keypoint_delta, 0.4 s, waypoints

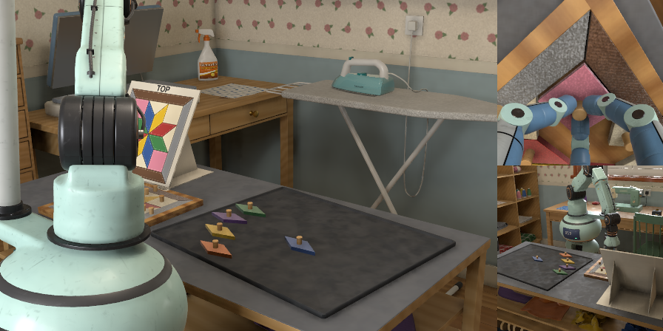R -344 596 1547, -1 100 -1, -95 -1 33, 8, tips 0 -13 146, 10 6 146, -10 6 146. Base. Camera 1413, -1 30 95, 100 2 0

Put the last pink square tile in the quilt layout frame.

R501506496492499503507500498t500505497i494495497m505498498 B500500500
